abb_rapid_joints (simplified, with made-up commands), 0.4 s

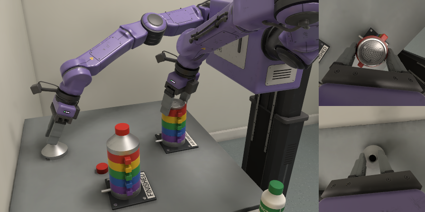R joints 90 -12 53 29 92 59 21, 722 15 859, 45 6 -89, 12 -99 0, 34. L joints 132 40 50 139 81 53 15, 349 72 934, 15 -26 -96, -87 -50 0, 77. Torso joints 730. Base. Camera 654 843 1331, -28 -86 -43, -95 31 0
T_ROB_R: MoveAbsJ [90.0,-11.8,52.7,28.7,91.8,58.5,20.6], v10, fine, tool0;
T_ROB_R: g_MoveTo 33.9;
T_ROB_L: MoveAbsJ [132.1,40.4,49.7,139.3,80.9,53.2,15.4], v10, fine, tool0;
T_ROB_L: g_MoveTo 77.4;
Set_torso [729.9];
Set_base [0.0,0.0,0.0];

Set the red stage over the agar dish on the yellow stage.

T_ROB_R: MoveAbsJ [89.3,-12.2,52.8,27.5,91.9,58.5,20.1], v20, fine, tool0;
T_ROB_L: MoveAbsJ [131.9,40.3,49.5,139.3,80.6,53.0,15.6], v10, fine, tool0;
T_ROB_L: g_MoveTo 71.5;
